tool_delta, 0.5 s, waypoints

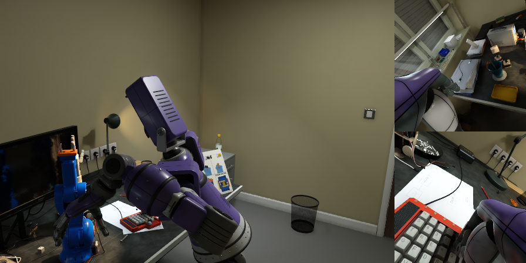R -286 864 1655, 0 100 0, -65 0 76, 0, tips 21 44 81, 17 47 124, 6 44 75, -10 40 66. L -305 487 798, 0 100 0, 97 0 23, 96, tips 15 12 123, 21 -106 124, 4 -106 125, -13 -107 122. Base. Camera 908, 0 23 97, 100 -1 0

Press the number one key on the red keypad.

R500500500t501501500i500502501m500500500r500500500 L500500500 B500500500
